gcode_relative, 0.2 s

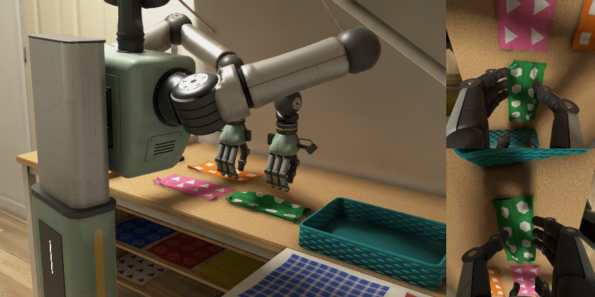R 449 -169 884, 5 1 -100, -99 -16 -5, 39, tips 0 -29 145, 23 28 146, 0 28 147, -23 28 147. L 415 -1 882, 6 2 -100, 98 17 6, 40, tips 0 30 145, 23 -28 147, 0 -28 147, -23 -28 147. Base. Camera -617 -1032 1373, 66 70 -28, 73 -68 3

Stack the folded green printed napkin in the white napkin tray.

T1 G91 G1 X-3.1 Y-6.0 Z-18.1 A-0.3 B0.9 C0.3 S39.7
T2 G91 G1 X-4.8 Y-6.8 Z-18.0 A-0.2 B0.9 C0.3 S39.8
